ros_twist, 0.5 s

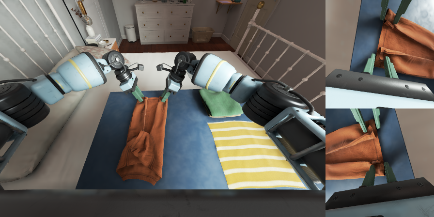R 615 -4 818, -12 43 -90, 99 -1 -14, 27. L 616 116 818, -13 -42 -90, -99 -1 14, 27. Base. Head 0 52. Camera 212 0 1232, 62 0 -78, 0 -100 0

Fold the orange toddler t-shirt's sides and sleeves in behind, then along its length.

right_twist: {linear: {x: -0.007, y: -0.001, z: -0.001}, angular: {x: 0.00, y: -0.01, z: 0.00}}
right_gripper: {position: 0.020}
left_twist: {linear: {x: -0.009, y: 0.001, z: -0.003}, angular: {x: 0.00, y: -0.01, z: 0.01}}
left_gripper: {position: 0.019}
cmd_vel: {linear: {x: 0.000, y: 0.000}, angular: {z: 0.000}}
head: {pan: 0.00, tilt: 0.00}
